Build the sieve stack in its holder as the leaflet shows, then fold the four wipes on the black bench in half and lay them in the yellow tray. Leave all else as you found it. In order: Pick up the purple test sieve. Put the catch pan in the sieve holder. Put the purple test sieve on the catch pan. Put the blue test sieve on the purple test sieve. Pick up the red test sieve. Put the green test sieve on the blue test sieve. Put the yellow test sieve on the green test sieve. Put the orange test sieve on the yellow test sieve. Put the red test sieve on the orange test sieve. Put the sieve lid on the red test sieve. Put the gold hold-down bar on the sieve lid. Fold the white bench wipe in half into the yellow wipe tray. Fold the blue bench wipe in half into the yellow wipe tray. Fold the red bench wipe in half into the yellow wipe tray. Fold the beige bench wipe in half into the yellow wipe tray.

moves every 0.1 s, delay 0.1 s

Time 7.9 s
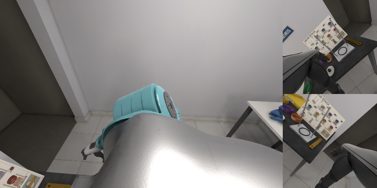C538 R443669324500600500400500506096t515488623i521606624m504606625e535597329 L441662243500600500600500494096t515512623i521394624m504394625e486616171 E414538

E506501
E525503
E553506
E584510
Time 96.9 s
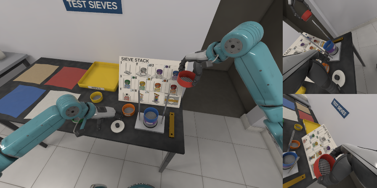C548 R554581348500600500461500592073t517505624i521593626m505592625e605574283 L468631319500600500414500449096t515512623i521394624m504394625e398590256 E500548

B513543460
B511537466
B509529472
B507522479
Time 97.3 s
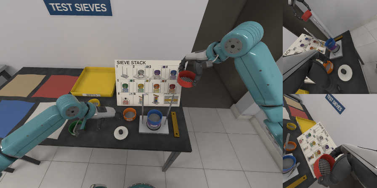C548 R554581348500600500461500592073t516505624i521593626m505592625e604574282 L468631319500600500414500449096t515512623i521394624m504394625e397590258 E500548

B504514487
B501506494
hold
hold
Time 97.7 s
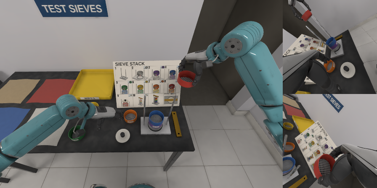C548 R554581348500600500461500592073t516505624i521593626m505592625e605574283 L468631319500600500414500449096t515512623i521394624m504394625e399590256 E500548

hold
hold
hold
hold
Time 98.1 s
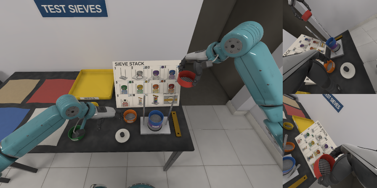C548 R554581348500600500461500592073t516505624i521593626m505592625e605574283 L468631319500600500414500449096t515512623i521394624m504394625e398590256 E500548

R505500494 L496500500500497500500
R509500488t500523499i499486501m500491500 L491500500500493500500
R511500484i499485501 L487500500500491500500
R512500482t501524498 L485500500500490500500
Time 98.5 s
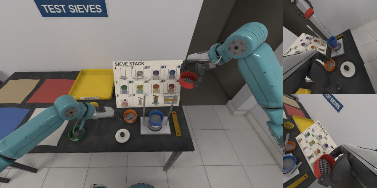C548 R556581345500600500461500592073t516505624i521593626m504592625e607574281 L466631319500600500417500445096t515512623i521394624m504394625e397589255 E500548

R514501480i499485500m501490499 L483501500500489500500
R516502478 L480501501500487500500
R516502475 L477502500500485500500
R515503473 L474502500500484500500
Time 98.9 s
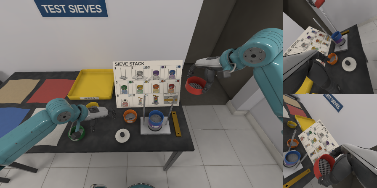C548 R562582337500600500461500592072t515505624i521592626m504592625e614576274 L459631319500600500427500432096t515512623i521394624m504394625e393588250 E500548

R513504471499499500500 L470503501500482500500
R511505471 L468504501500481500500
R508507471 L466504500500481500500
R505510472500501500500 L466505500500481500500
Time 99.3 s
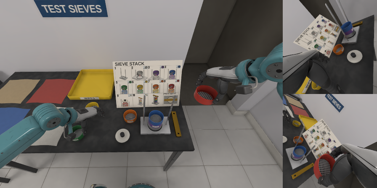C548 R568583326500600500460500592072t515505624i521592626m505592625e622576262 L448632319500600500444500417096t515512623i521394624m504394625e389586242 E500548

R503515474 L466508501500482501500
R502520476499501500500 L467511501500483501500
R502522479499501500500 L469513501500485501500
R502521482 L471514500500487500500
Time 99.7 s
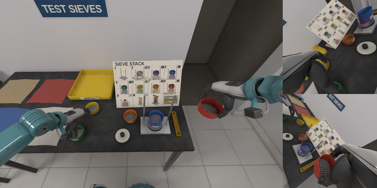C548 R570590313500600500461500592072t515505624i521592626m505592625e628576250 L431636320500600500472500404096t515512623i521394624m504394625e386584235 E500548

R502519486499501500500e501506477 L475513500500488500500
R501513492e499506486 L479512500500490501500
R500506497 L488508500500494501500
L495503500
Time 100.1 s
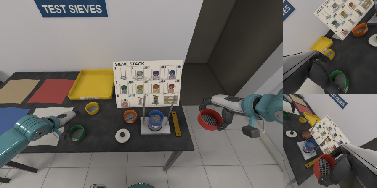C548 R570597307500600499462500593072t515505624i521592626m505592625e629578240 L420642320500600500490500401096t515512623i521394624m504394625e386584230 E500548

hold
hold
L498503500
L495507500500499500500
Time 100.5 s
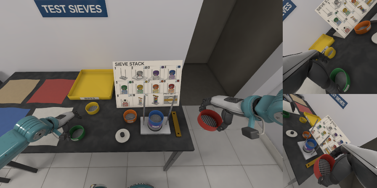C548 R570598307500600499462501593072t515505624i521592626m505592625e629578240 L419642320500600500492500400096t515512623i521394624m504394625e386585230 E500548

L493511500500497500500
L493514501500497500500
L494517500500497500500
L496518500
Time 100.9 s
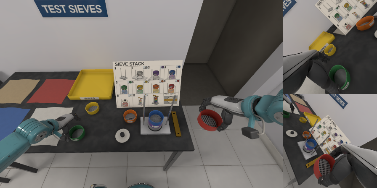C548 R570598307500600499462501593072t515505624i521592626m505592625e629578240 L416648320500600500495500400096t515512623i521394624m504394625e387586229 E500548

L498518500500499500500
L500516501
L500514500
L501510500
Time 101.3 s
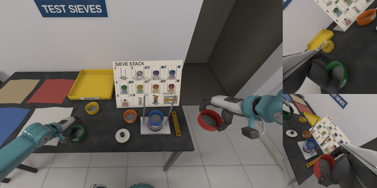C548 R570598307500600499462501593072t515505624i521592626m505592625e629578240 L415655320500600500497500400096t515512623i521394624m504394625e390589229 E500548

L500506499
L500502500
hold
hold
Lt500493501i500503501m500503500
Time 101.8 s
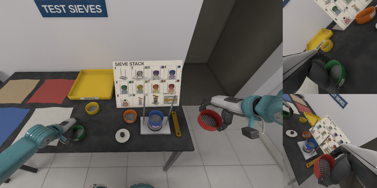C548 R570598307500600499462501593072t515505624i521592626m505592625e629578240 L415657320500600500497500400096t515512623i521394624m504394625e391590229 E500548

Lt500491501i500505501m500505500
Lt500492501
Lt500494500i500505500m500505500
Lt500494500i500505500m500505500
Lt500495500i500505500m500505500
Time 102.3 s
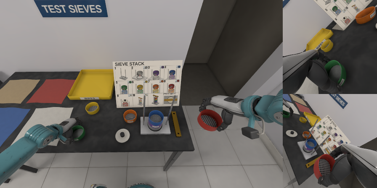C548 R570598307500600499462501593072t515505624i521592626m505592625e629578240 L416657320500600500497500400087t515502624i521401625m504399625e391590229 E500548

Lt500494500i500505500m500505500
Lt500493500i500505500m500505500
Lt500498500i500501500m500505500
Li500499500m500505500
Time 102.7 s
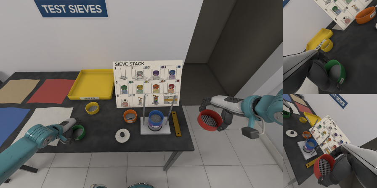C548 R570598307500600499462501593072t515505624i521592626m505592625e629578240 L416657320500600500497500400076t515497624i521406625m504405625e391590229 E500548

Lt500494501i500504501m500501500
Lt500484500i500510501m500503500
L500497500t500476499i500514501m500505500
L500486500t501476498i500515500m500507499
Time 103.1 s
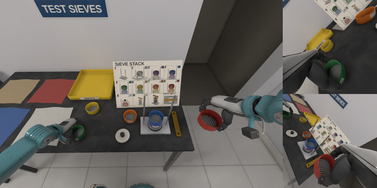C548 R570598307500600499462501593072t515505624i521592626m505592625e629578240 L416657320500600500497500400074t515495624i521407626m504406625e391590229 E500548

L501475499500499500500
L502472499
L504474500m500508500
L507478500500501499500
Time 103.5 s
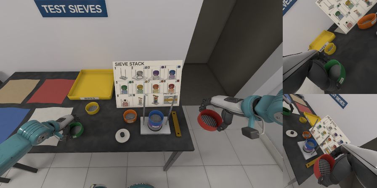C548 R570598307500600499462501593072t515505624i521592626m505592625e629578240 L416647319500600500498500400073t515494624i521407625m504407625e389587229 E500548

L510483499
L514485498500501500500
L520485497500502500500
L526486496500502500500
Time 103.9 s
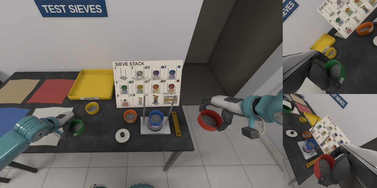C548 R570598307500600499462501593072t515505624i521592626m505592625e629578240 L421640319500600500496500400072t515494624i521407625m504407625e387586229 E500548

L532487494500502500500
L537487493500502500500
L541487493500502500500
L545489492500502500500
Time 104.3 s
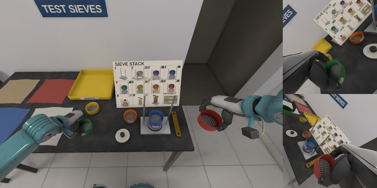C548 R570598307500600499462501593072t515505624i521592626m505592625e629578240 L436634316500600500493500400072t515494624i521407625m504407625e391590231 E500548

L547490491500502500500
L548491491500502500500
L548492491500502500500
L546493492
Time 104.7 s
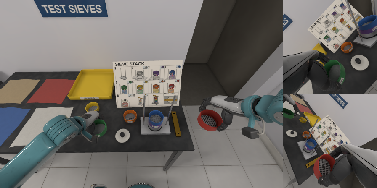C548 R570598307500600499462501593072t515505624i521592626m505592625e629578240 L456630313500600500490500400072t515494624i521407625m504407625e402599236 E500548

L544494492
L543495491
L543495490
L544495490
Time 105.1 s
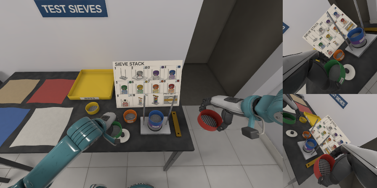C548 R570598307500600499462501593072t515505624i521592626m505592625e629578240 L475627309500600500490500401072t515494624i521407625m504407625e418607242 E500548

L544495490
L543496491500499500500e537506510
L542497492e536504510
L540498494499499499500e536502508
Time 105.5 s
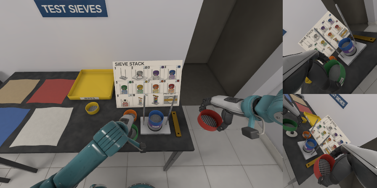C548 R570598307500600499462501593072t515505624i521592626m505592625e629578240 L494625305500600501491501400072t515494624i521407625m504407625e434610246 E500548

L539498497500499499500e535499507
L538499500500498500500e534497507
L538500504500497500500e531494515
L537500511500497499500e526489526
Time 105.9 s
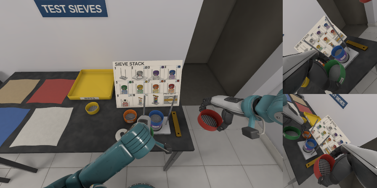C548 R570598307500600499462501593072t515505624i521592626m505592625e629578240 L511625304500600500493500400072t515494624i521407625m504407625e449610249 E500548

L535500518500496499500e523485532
L527501522500496499500t503478499i498515501m501508500e518483530
L517501523500496500500e511484526
L508501524e503486525
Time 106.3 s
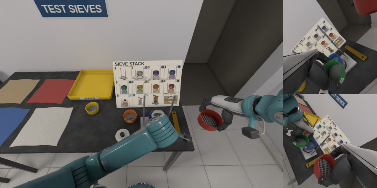C548 R570598307500600499462501593072t515505624i521592626m505592625e629578240 L524625312500600500499500400073t516495624i521407625m504407625e459604261 E500548

L502501526500499499500e497487524
L500501528t500478498m501507500e494485525
L499502529e493481527
L499502531500499500500e494479528
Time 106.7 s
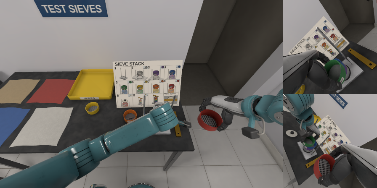C548 R570598307500600499462501593072t515505624i521592626m505592625e629578240 L525626324500600500501500400073t517494625i520407626m504407625e460598272 E500548

L499502530e496479525
L499501519e497487515
Le498495505
L500499500
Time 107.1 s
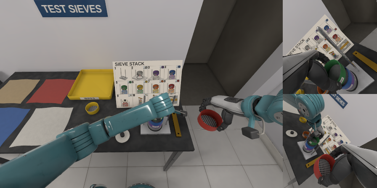C548 R570598307500600499462501593072t515505624i521592626m505592625e629578240 L525627334500600500502500400073t517494624i520407626m504407625e458590282 E500548

Lt499478498i500516500
hold
L501502500
R500500500 L501504499e500498503
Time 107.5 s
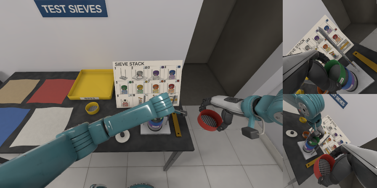C548 R570598307500600499462501593072t515505624i521592626m505592625e629578240 L525627334500600500502500400073t515495624i521407625m504407625e458590282 E500548

L501505498499500501500e499495505
L500504499e499495506
L500504499e499496505
L500504499e499496504
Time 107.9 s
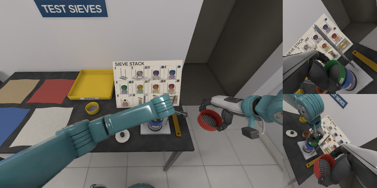C548 R570598307500600499462501593072t515505624i521592626m505592625e629578240 L525628333499600499502499400073t515495624i521407625m504407625e457588284 E500548

L500504500e499496504
L500504500e499496504
L500504500e499496504
L500504500e499496504
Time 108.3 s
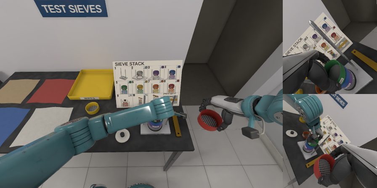C548 R570598307500600499462501593072t515505624i521592626m505592625e629578240 L525630333499600499502499400073t515495624i521407625m504407625e456587285 E500548

L500505500e499496504
L500505500e500497503
Lt502478499
hold
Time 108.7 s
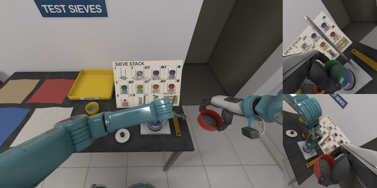C548 R570598307500600499462501593072t515505624i521592626m505592625e629578240 L525632333499600499502499400073t515495624i521407625m504407625e456585287 E500548

hold
Lt501488500i499507501m500504500
Lt499500500i500499500m500499500
Lt500501500
Lt500501500i500499500m500498500
Lt500501500i500498500m500498500
Lt500502500i500497500m500497500
Lt500511500i500496501m500492500
Lt500515499i500491499m500490500
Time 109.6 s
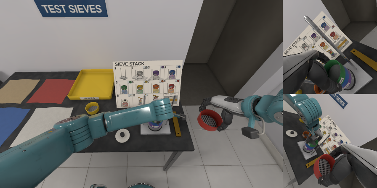C548 R570598307500600499462501593072t515505624i521592626m505592625e629578240 L525632333499600499502499400079t515498624i521403625m504404625e456585287 E500548

L500500500500500501500
hold
L500500500500500500500
hold
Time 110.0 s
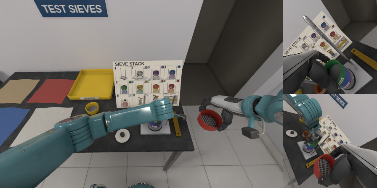C548 R570598307500600499462501593072t515505624i521592626m505592625e629578240 L525632333498600499502499400096t515512623i521395624m504394625e456585287 E500548

hold
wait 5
L500492500e498494506
L499478501501500499500e495485513
L498474499e494486511
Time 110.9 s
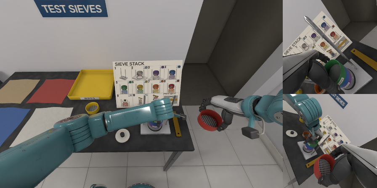C548 R570598307500600499462501593072t515505624i521592626m505592625e629578240 L525631333499600499502499400096t515512623i521395624m504394625e456584288 E500548

Rt500524498i500486501m500491500 L499482494e497493505
L500490485500499500500
L501494473
L500496465500500500500
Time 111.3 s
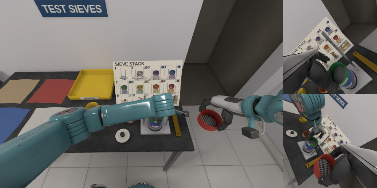C548 R570598307500600499462501593073t515505624i521593626m504592626e629578240 L525623331500600500502500400096t515512623i521395624m504394625e454581290 E500548

L499498462
L495500462500501500500e494509494
L488500462500502500500
L479500470499503500500
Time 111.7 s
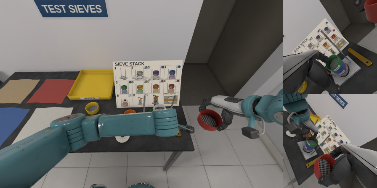C548 R570598307500600499462501593073t515505624i521593626m504593626e629578240 L524622314500600501502501400096t515512623i521395624m504394625e452585287 E500548

L473501482499503501500
L467502493499502501500
L462503500500502500500e460498498
L457504504500502500500e453494496
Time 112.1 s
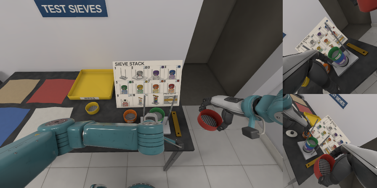C548 R570598307500600499462501593073t515505624i521593626m504593626e629578240 L513622305500600500498500400096t515512623i521395624m504394625e441588285 E500548

L454505506499502501500e450492492
L454506507499502501500e450491489
L456506508500502500500e452489487
L458506511500502500500e455490483
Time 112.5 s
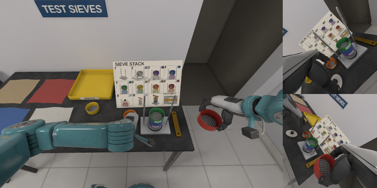C548 R570598307500600499462501593073t515505624i521593626m504593626e629578240 L497624307500600500495500400096t515512623i521395624m504394625e420585282 E500548

L459506515
L461507519500501500500
L462506523500501500500
L463506527500501500500
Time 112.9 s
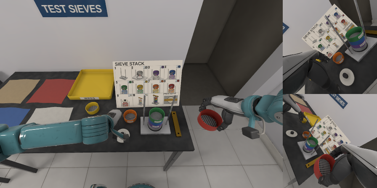C548 R570598307500600499462501593073t515505624i521593626m504593626e629578240 L476627313500600500492500400096t515512623i521395624m504394625e402579275 E500548

Rt502523498i499485500m500490499 L464506529500501500500
L465507530500501500500
L467507530500501500500
L469507529
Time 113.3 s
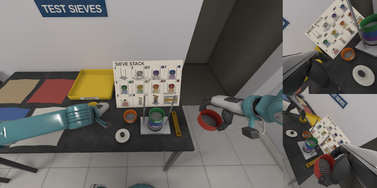C548 R570598307500600499462501593072t515505624i521592626m504592626e629578240 L461630325500600500491500400096t515512623i521395624m504394625e392573270 E500548

L470507528501501500500e492488498
L471508527
L473509525500501500500
L475509524
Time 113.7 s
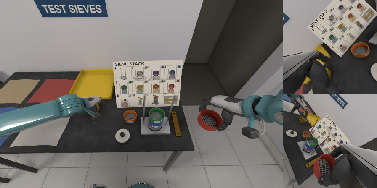C548 R570598307500600499462501593072t516505624i521592626m504592625e629578240 L448633338500600500489500401096t515512623i521395624m504394625e389568269 E500548

L477509524
L478510523
L479511522
L480511522
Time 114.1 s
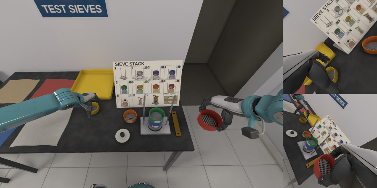C548 R570598307500600499462501593072t516505624i521592626m504592625e629578240 L437637348500600500489500401096t515512623i521395624m504394625e389567270 E500548

L482511522
L482511521
L483511521
L486508517
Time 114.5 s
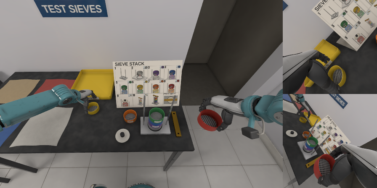C548 R570598307500600499462501593072t516505624i521592626m504592625e629578240 L429642357500600500488500401096t515512623i521395624m504394625e393568274 E500548

L494504508
hold
hold
hold
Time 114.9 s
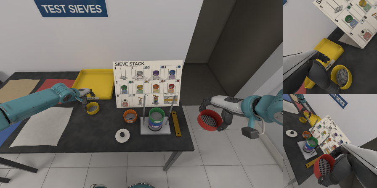C548 R570598307500600499462501593072t516505624i521592626m504592625e629578240 L425644362500600500489500401096t515512623i521395624m504394625e395569276 E500548

Rt500524499 L500505500
L500510500
L500514500
L500517500
